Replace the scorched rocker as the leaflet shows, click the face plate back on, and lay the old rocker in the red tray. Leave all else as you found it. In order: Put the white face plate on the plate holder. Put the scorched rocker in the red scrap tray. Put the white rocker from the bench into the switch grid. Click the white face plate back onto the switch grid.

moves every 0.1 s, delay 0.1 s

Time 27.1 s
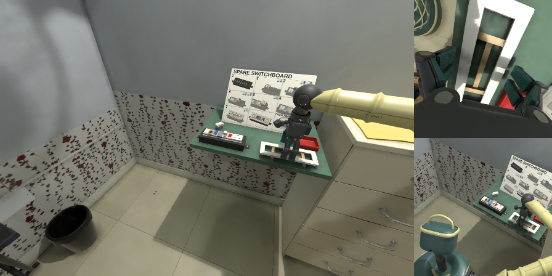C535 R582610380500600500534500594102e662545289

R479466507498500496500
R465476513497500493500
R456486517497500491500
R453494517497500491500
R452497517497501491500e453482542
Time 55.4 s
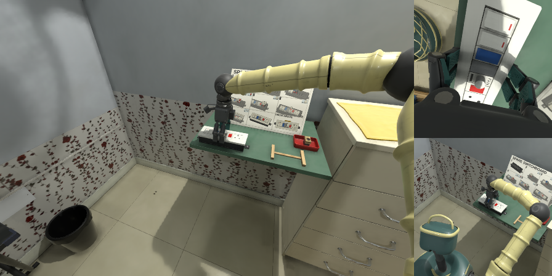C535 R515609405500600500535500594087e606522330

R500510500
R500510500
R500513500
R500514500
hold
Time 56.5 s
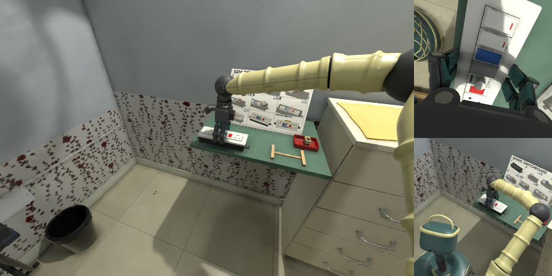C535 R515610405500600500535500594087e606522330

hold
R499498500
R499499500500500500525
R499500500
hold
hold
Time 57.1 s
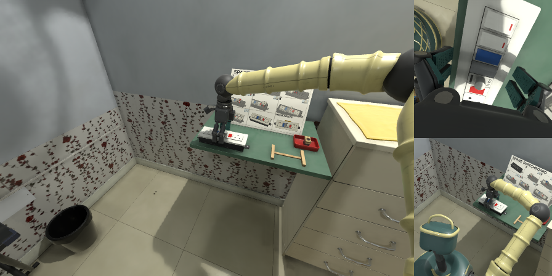C535 R515610405499600500535500594112e606522330

R500498500
R500487499
R500474498
R499460492
R498453485
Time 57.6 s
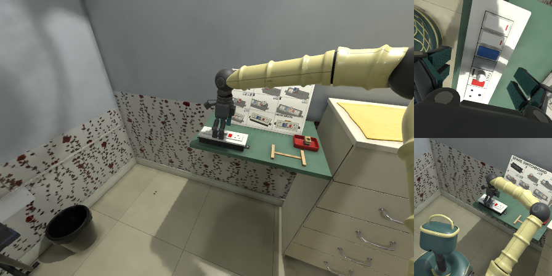C535 R515602404500600500535500594112e606520328

R497457477
R497466474
R498478479
R499486487
R499494494
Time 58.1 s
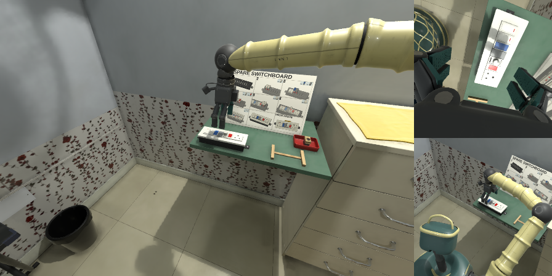C535 R514583393500600501535499594112e609510320

hold
hold
hold
hold
hold
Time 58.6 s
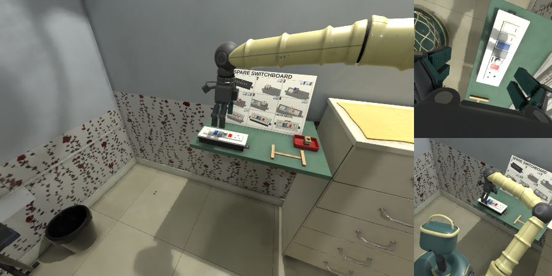C535 R514583392500600500535500594112e610509319

hold
hold
hold
hold
hold
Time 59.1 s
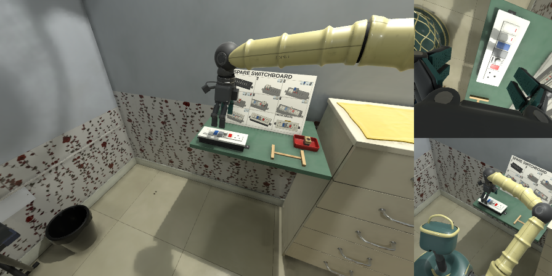C535 R514583392500600500535500594112e610509319

done
